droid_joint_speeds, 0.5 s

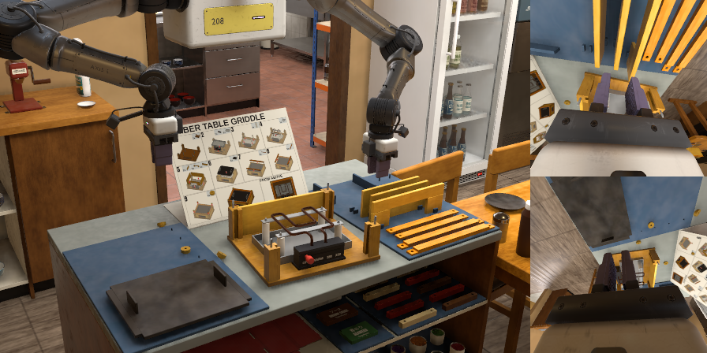R joints 66 74 -96 130 66 -73 -25, 341 -339 334, 1 -1 -100, -99 10 -1, 13. L joints 22 57 -64 112 45 -72 -38, 335 303 170, 0 0 -100, 100 -2 0, 27. Torso joints 653. Base. Camera 1614 -820 846, -80 47 -38, 51 86 0

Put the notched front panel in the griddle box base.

[0.00, 0.00, 0.00, 0.00, 0.00, 0.00, 0.00, 0.86, 0.03, 0.13, 0.07, -0.40, 0.29, 0.27, -0.42, 0.72, 0.000, 0.000, 0.000, 0.000]
